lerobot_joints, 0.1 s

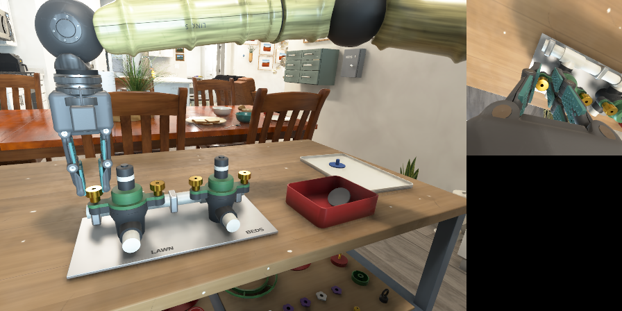R joints 103 -14 77 66 108 81 81, 698 392 919, 0 0 -100, -7 -100 0, 23. Torso joints 567. Camera 221 424 1105, 79 -53 -31, -55 -83 4
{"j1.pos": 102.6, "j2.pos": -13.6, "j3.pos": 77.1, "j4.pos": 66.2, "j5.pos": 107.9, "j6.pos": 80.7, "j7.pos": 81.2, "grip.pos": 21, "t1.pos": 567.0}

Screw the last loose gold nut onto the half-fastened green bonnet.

{"j1.pos": 103.8, "j2.pos": -13.5, "j3.pos": 75.6, "j4.pos": 66.7, "j5.pos": 109.5, "j6.pos": 79.9, "j7.pos": 99.9, "grip.pos": 34, "t1.pos": 566.9}
